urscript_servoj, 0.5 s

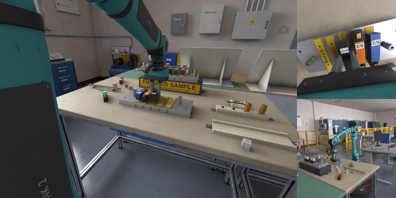R joints -2 -1 111 0 70 1, 626 18 864, 0 0 -100, -1 100 0, 23. Base. Camera 24 -192 1107, 85 35 -39, 38 -92 1
servoj([-0.0327, -0.0208, 1.9411, 0.0002, 1.2225, 0.0247])
rq_move(201)
set_base([0.000, 0.000, 0.0000])

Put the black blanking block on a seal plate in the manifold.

servoj([-0.0317, -0.0173, 1.9510, 0.0027, 1.2094, 0.0239])
rq_move(254)
set_base([0.000, 0.000, 0.0003])
